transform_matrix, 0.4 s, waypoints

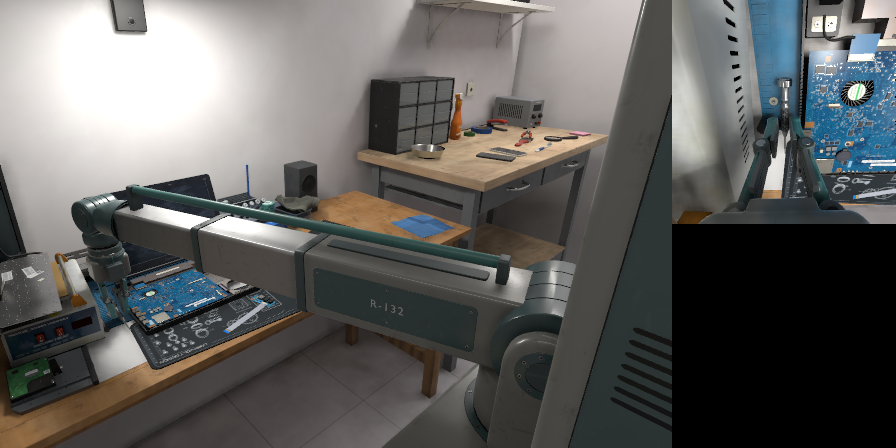R 848 252 33, 1 0 -100, 1 -100 0, 14. Base. Camera -76 458 576, 67 -63 -38, -68 -73 1
matrix: 1.000 0.013 0.005 0.848 0.013 -1.000 0.000 0.252 0.005 0.000 -1.000 0.033; gripper: 0.014
base: 0.000 0.000 0.000

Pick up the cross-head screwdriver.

matrix: 1.000 0.005 0.005 0.846 0.005 -1.000 0.000 0.253 0.005 0.000 -1.000 0.023
